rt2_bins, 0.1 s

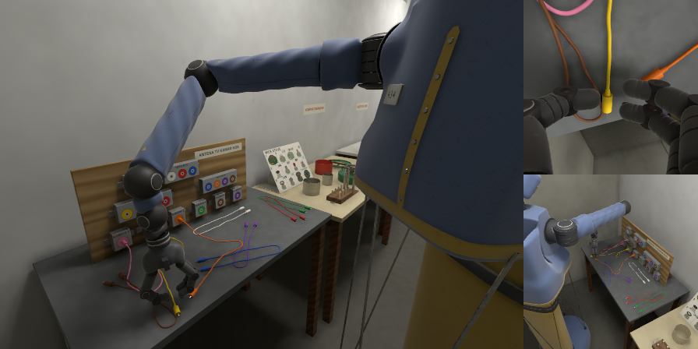R 677 -173 34, -11 3 -99, -92 -38 9, 22, tips 0 -23 158, 15 22 160, -15 21 160. Base. Camera 501 461 610, -13 -94 -31, -99 13 0

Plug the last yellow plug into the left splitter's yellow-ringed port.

0 129 124 124 128 130 129 218 128 128 128 128 128 128 128 128 128 128 128 128
